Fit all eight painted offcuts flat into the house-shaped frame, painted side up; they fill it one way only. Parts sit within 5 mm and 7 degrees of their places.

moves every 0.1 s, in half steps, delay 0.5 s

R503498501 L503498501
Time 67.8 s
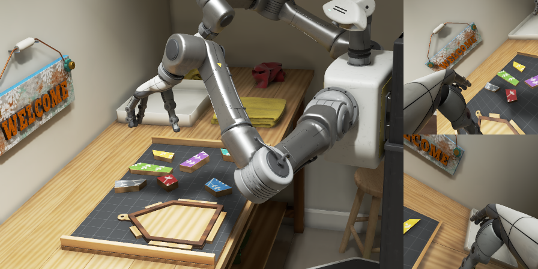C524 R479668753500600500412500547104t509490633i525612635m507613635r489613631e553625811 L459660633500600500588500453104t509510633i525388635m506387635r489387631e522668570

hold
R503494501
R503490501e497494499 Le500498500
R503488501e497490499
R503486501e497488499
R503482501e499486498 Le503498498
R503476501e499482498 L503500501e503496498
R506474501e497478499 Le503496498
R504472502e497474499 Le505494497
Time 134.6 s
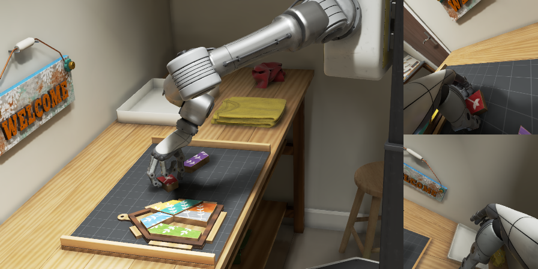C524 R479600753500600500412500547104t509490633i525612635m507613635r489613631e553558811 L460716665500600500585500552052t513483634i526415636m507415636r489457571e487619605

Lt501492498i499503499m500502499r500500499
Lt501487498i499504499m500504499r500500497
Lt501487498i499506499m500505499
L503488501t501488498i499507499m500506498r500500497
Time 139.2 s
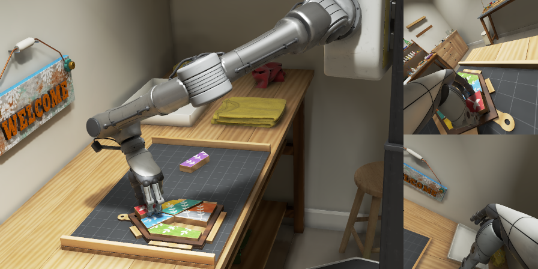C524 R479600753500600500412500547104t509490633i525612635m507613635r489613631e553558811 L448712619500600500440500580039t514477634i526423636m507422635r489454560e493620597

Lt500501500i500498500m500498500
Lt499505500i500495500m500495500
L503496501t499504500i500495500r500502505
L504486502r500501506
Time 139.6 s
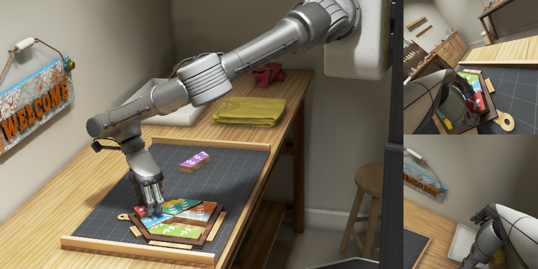C524 R479600753500600500412500547104t509490633i525612635m507613635r489613631e553558811 L448712618500600500440500580041t514479634i526422636m507422635r489454560e493620597

L504470502r500501507
L509460518499498503500r500501506
L520462544t500499500
L532474574500494500500i499500500r500501503
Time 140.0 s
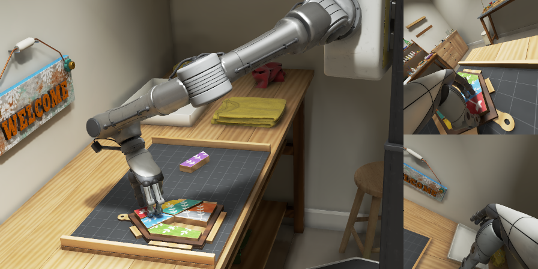C524 R479600753500600500412500547104t509490633i525612635m507613635r489613631e553558811 L448712619500600500440500580048t513482634i526418636m507418635r489454560e493620597

L540488598499490498500
L545498611499488498500e471528549
L547500617500488500500e467518556
L550498618502486499500e464510563
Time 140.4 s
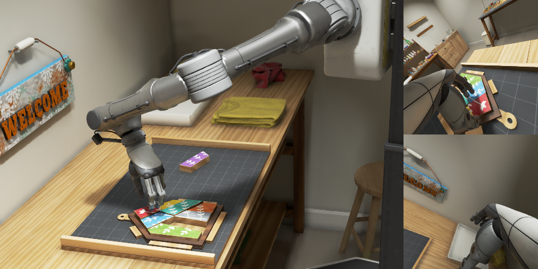C524 R479600753500600500412500547104t509490633i525612635m507613635r489613631e553558811 L449706621499600500440499580051t513483634i526416636m507416635r489456569e493617596

L550496618502486499500e466516566
L550498618502486499500e468520569
L550498618502486499500e468516577
L549498616502486499500e471518579
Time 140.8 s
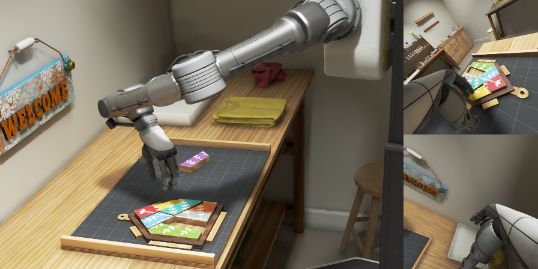C524 R478600753500600500412500547104t509490633i525612635m507613635r489613631e553558811 L458704642499600499434500575050t513482634i525416636m507416635r489457571e490620602

L548498614502488499500
L544504605502490499500
L537510590500490500500
L529520562
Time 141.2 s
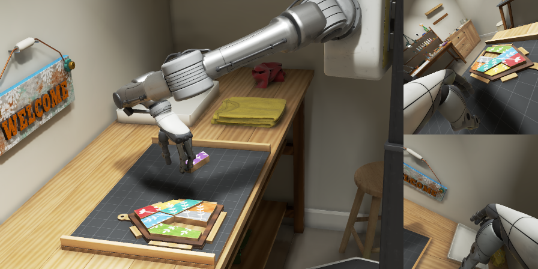C524 R479601753500600500412500547104t509490633i525612635m507613635r489613631e553558811 L468704666499600500427500568050t513482634i525416636m507416635r489457571e483623615

L517532532
L506530510502498499500
L504514502
hold
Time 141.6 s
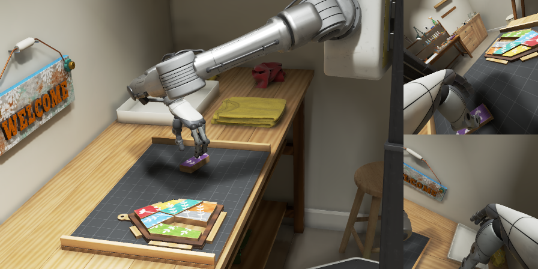C524 R479601753500600500412500547104t509490633i525612635m507613635r489613631e553558811 L476705687499600500422500563050t513482634i525416636m507416635r489457571e478627631

hold
hold
L500504500
L500512500501500502500
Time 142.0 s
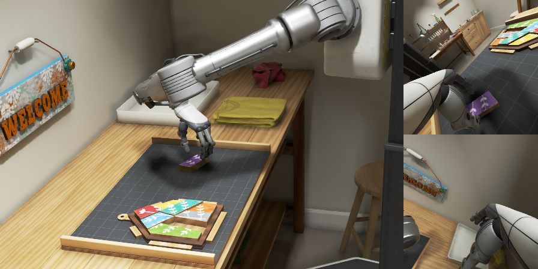C524 R479600753500600500412500547104t509490633i525612635m507613635r489613631e553558811 L480711696500600499420501560050t513482634i525416636m507416635r489457571e478633638

L503516501
L503514501
L503512501
L503512501
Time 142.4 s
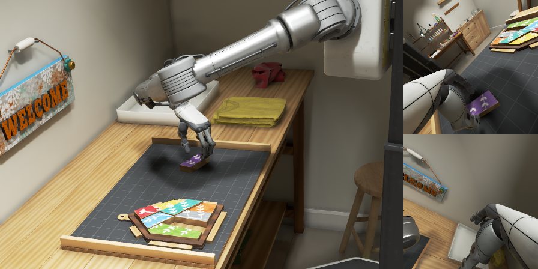C524 R479600753500600500412500547104t509490633i525612635m507613635r489613631e553558811 L480711696500600500420500560050t513482634i525416636m507416635r489457571e478633638

hold
hold
hold
Lt500497500i500504500m500504500
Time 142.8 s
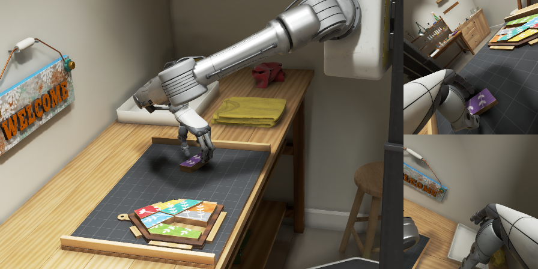C524 R479600753500600500412500547104t509490633i525612635m507613635r489613631e553558811 L479714696500600500420499560050t513482634i525416636m507416635r489457571e479635639

Lt501495500i500505500m500505500
Li500505500m500505500
Lt501496500i500506500m500505500
Lt501497500i500506500m500505500
Lt500497500i500506500m500505500
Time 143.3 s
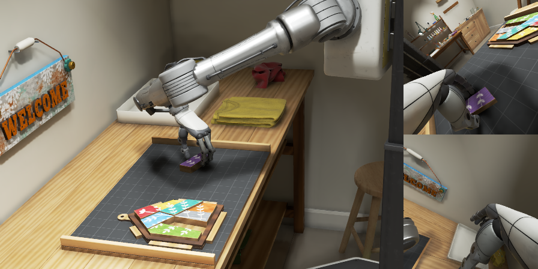C524 R479600753500600500412500547104t509490633i525612635m507613635r489613631e553558811 L479716696499600500420499560050t513482634i525416636m507416635r489457571e479636639

Lt500501500i500503500m500506500
Lt500498500m500501500
Lt501493499i500503499m499502499r500500499
Lt501487498i500504499m499503498r500500497
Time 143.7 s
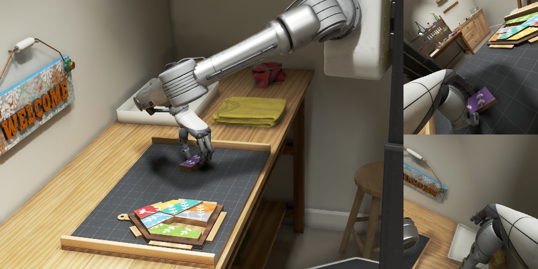C524 R479600753500600500412500547104t509490633i525612635m507613635r489613631e553558811 L479716696499600500420499560038t514477634i525423636m507423636r489457571e479636639

L502488499t501487498i500505499m500504498
L503470501t501487498i499507498m500506498r500500497
L502450496500496500500t501488498r500500497
L502432485499490498500t501488497r500500497
L500438455499474498500t501488498r500500497
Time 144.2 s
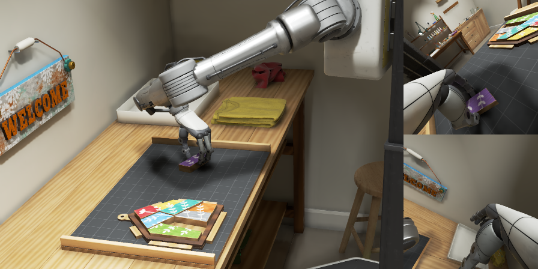C524 R479600753500600500412500547104t509490633i525612635m507613635r489613631e553558811 L479716696499600500420499560035t514477634i525426636m507426636r489457571e479636639

L498464414500452500500t501488498r500499497
L495488383500434500500t501488498r500499497
L496498368502426499500t501488498r500499497
L497498367502424499500t501488498r500499498
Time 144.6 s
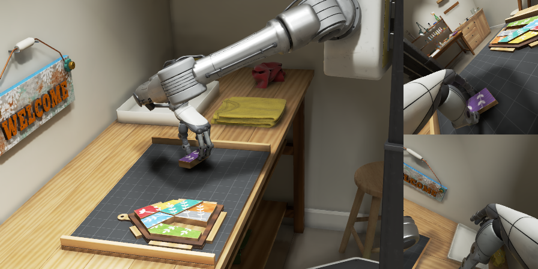C524 R478601753500600500412500547104t509490633i525612635m507613635r489613631e553558811 L479710695499600500419499559033t514476634i526426635m507426635r489457567e478633637

L497498370500426500500t501487498
L498498372499426498500t501487498r500498499
L497498370499426498500t501487498
L496498368500424500500t501488497
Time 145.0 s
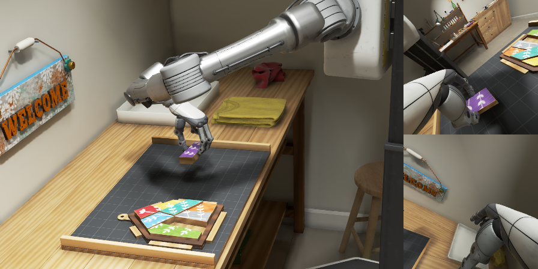C524 R479601753500600500412500547104t509490633i525612635m507613635r489613631e553558811 L478702680499600500405500531033t514476634i525427635m507426635r489456563e483626617

L496500368501426502500t501488497
L496500373500428500500t501488497
L497498377500430500500t501488498
L497502389498440501500t500488498
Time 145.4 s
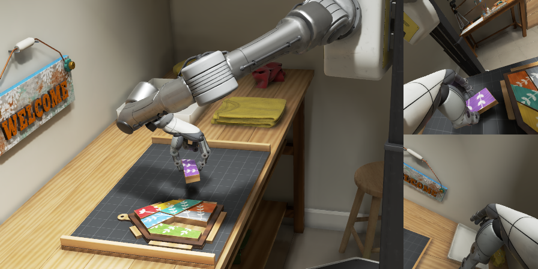C524 R479600753500600500412500547104t509490633i525612635m507613635r489613631e553558811 L477702652500600500403500476033t514476634i525427635m507426635r489454561e498616590

L500508406499456503500t500487498
L500518436499474503500t500487498
L502528468t500487498
L503526489500498500500t500488497
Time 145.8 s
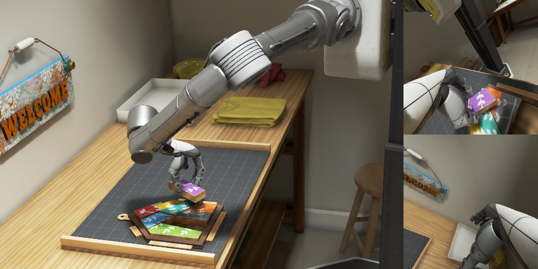C524 R479600753500600500412500547104t509490633i525612635m507613635r489613631e553558811 L476702624501600500430501429033t514476634i525427635m507426635r489453560e514602575

Lt500488497
L504500502t500488497
Lt500487498
Lt500487498
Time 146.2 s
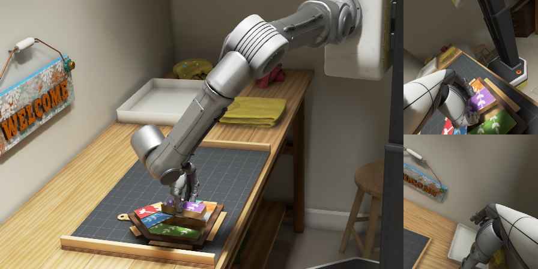C524 R479600753500600500412500547104t509490633i525612635m507613635r489613631e553559811 L474704604500600500458500409033t514476634i525427635m507426635r489453560e521595571

Lt500487498
L503498501t500487497
L504500502t500488497
L506502506498498501500t500488497
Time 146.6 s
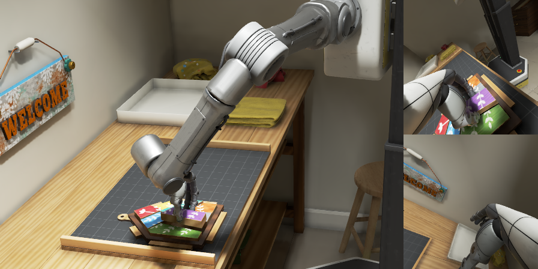C524 R478601753500600500412500547104t509490633i525612635m507613635r489613631e553558811 L474708602500600500459500409033t514476634i525427635m507426635r489453560e521599571

L504506507t500488498
L502510503t500487498
L503512501t500487498
L503510501t500487497
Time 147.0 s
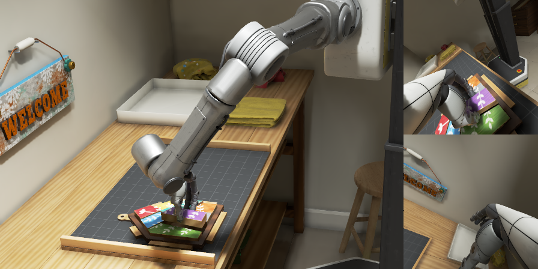C524 R479600753500600500412500547104t509490633i525612635m507613635r489613631e553558811 L474708602500600500459500409033t514476634i525427635m507426635r489453560e521599571

L501508502t500487497
L499502503t500488497
L499500503t500488498
Lt500488498
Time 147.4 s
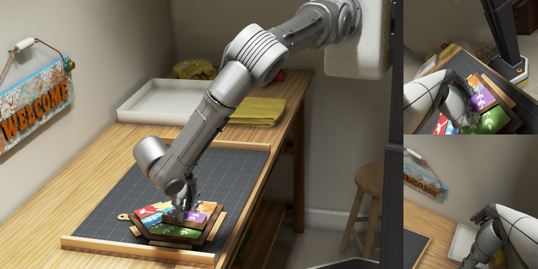C524 R479600753500600500412500547104t509490633i525612635m507613635r489613631e553558811 L475710603500600499460499409033t514476634i525427635m507426635r489453560e521600571

Lt500487498m500505499
Lt500487497
Lt500487497
Lt500494499i500503500m500503499
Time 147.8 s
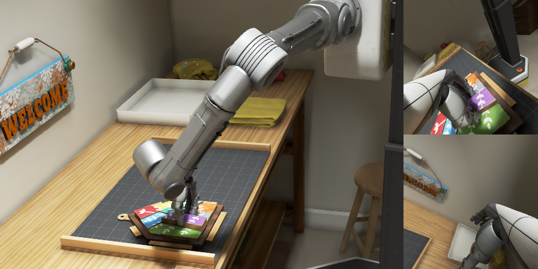C524 R479600753500600500412500547104t509490633i525612635m507613635r489613631e553558811 L474712603500600500460500409033t514476634i525427635m507426635r489453560e521602571

L503498501t500501500i500501500m500500499
Li500499500
Lt500501500m500499500
Li500499500m500499500
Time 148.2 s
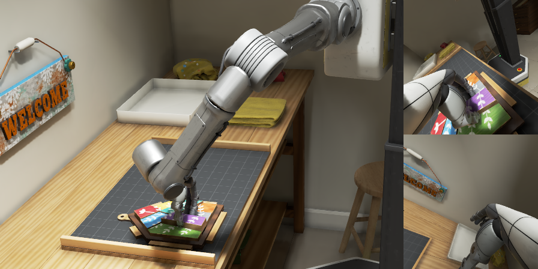C524 R479600753500600500412500547104t509490633i525612635m507613635r489613631e553558811 L474712604500600500460499409033t514476634i525427635m507426636r489453560e520602571

Lt500501500i500499500m500498500
Lt499504500i500494500m500494500r500502504
L503496501t499507500i500491500m500491500r500501506
L503486501t499509500i500489500m500489500r500501506
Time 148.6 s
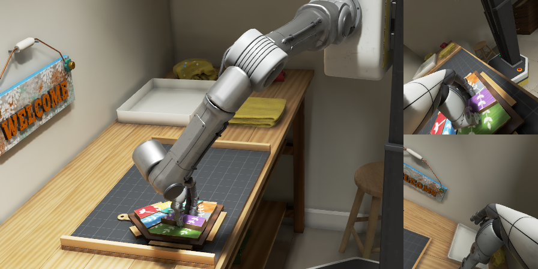C524 R479600753500600500412500547104t509490633i525612635m507613635r489613631e553558811 L474712603500600500460499409036t514478634i526425636m507425635r489453560e520602571

L503470501t498510500i500489500m500489500r500501506
L497452502502500499500t499508500i500490500m500491500
L487434506r500501503
L469432515r500501502
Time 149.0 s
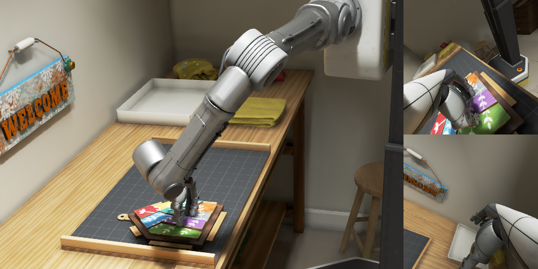C524 R479600753500600500412500547104t509490633i525612635m507613635r489613631e553558811 L474712603500600500460499409043t514480634i526421636m507421635r489455563e520602571

L444444523
L423458531
L413468535
L413472535
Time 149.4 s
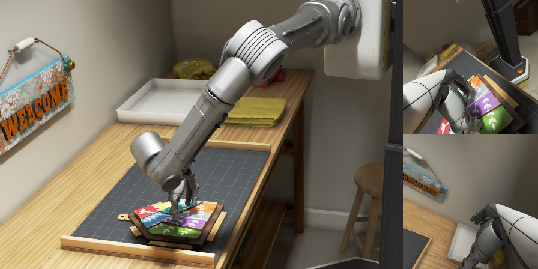C524 R479600753500600500412500547104t509490633i525612635m507613635r489613631e553558811 L473705604500600500460500409067t512491634i526408636m507408635r489456570e521598571

L413474535
L420474534
L427476531
L440480525
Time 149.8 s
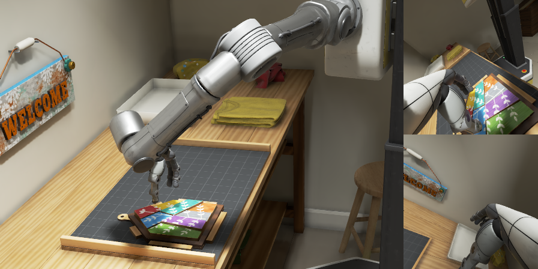C524 R479600753500600500412500547104t509490633i525612635m507613635r489613631e553558811 L460694609500600500459501409070t512492634i526406636m507407635r489457571e517598573

L456484520
L475490513
L492494505
hold
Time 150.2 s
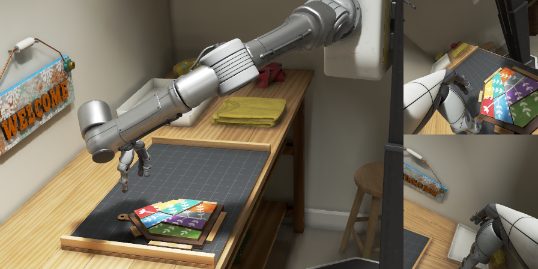C524 R478601753500600500412500547104t509490633i525612635m507613635r489613631e553558811 L441689616501600501460501409070t512492634i526406636m507407635r489457571e507609581

hold
hold
hold
hold
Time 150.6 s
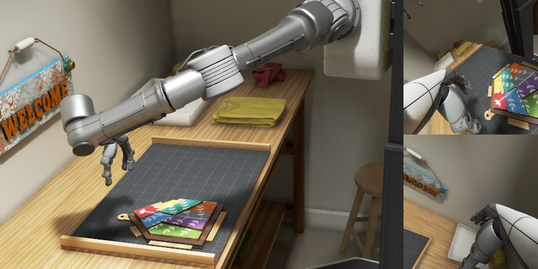C524 R478601753500600500412500547104t509490633i525612635m507613635r489613631e553558811 L433687620501600500460501409070t512492634i526406636m507407635r489457571e499613588

hold
hold
hold
hold
hold
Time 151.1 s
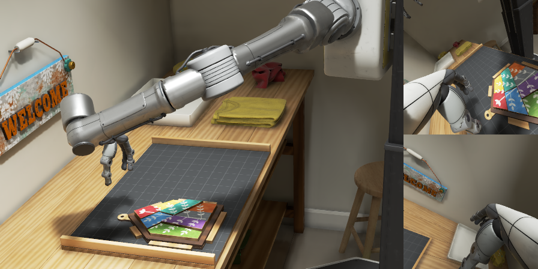C524 R479600753500600500412500547104t509490633i525612635m507613635r489613631e553558811 L433687620500600500460500409070t512492634i526406636m507407635r489457571e499613588

hold
hold
hold
hold
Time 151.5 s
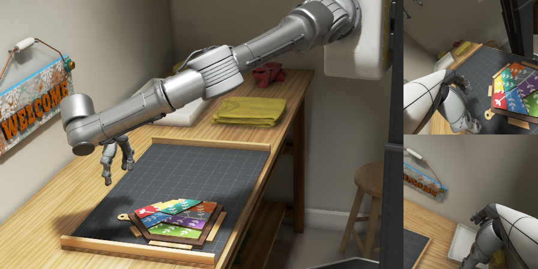C524 R479600753500600500412500547104t509490633i525612635m507613635r489613631e553558811 L433687620500600500460500409070t512492634i526406636m507407635r489457571e499613588

hold
hold
hold
hold
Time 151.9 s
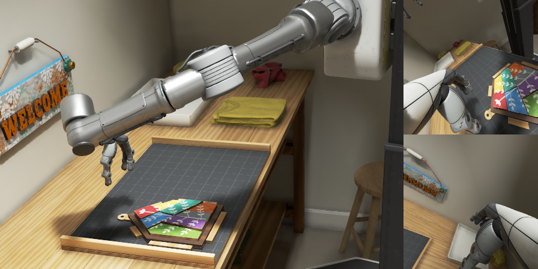C524 R479600753500600500412500547104t509490633i525612635m507613635r489613631e553558811 L433687620500600500460500409070t512492634i526406636m507407635r489457571e499613588

done
